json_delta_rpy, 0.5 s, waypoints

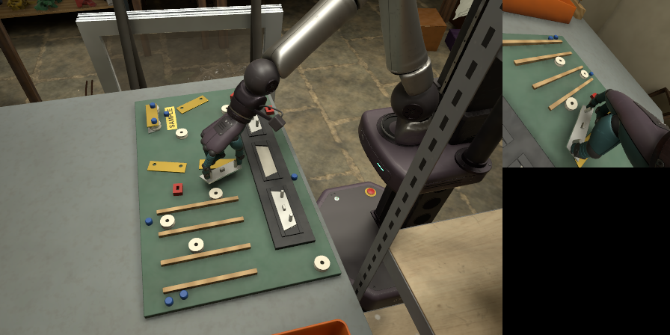R 581 69 59, 0 -1 -100, 94 34 0, 49, tips 15 4 124, 15 90 125, 6 44 63, -10 42 56, -22 42 51. Base. Camera 655 669 737, -15 -65 -75, -97 23 1

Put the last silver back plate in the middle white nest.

{"arm": {"position": {"x": -34.2, "y": -9.1, "z": 1.1}, "rotation": {"roll": 0.3, "pitch": 0.0, "yaw": 19.6}, "grip": 0.35, "thumb": {"thumb_x": 0.2, "thumb_y": 9.9, "thumb_z": 0.1}, "index": {"index_x": 0.5, "index_y": -9.5, "index_z": 0.2}, "middle": {"middle_x": 0.0, "middle_y": 1.0, "middle_z": -0.8}, "ring": {"ring_x": 0.2, "ring_y": 1.9, "ring_z": -0.8}, "little": {"little_x": 0.4, "little_y": 0.0, "little_z": -0.1}}}
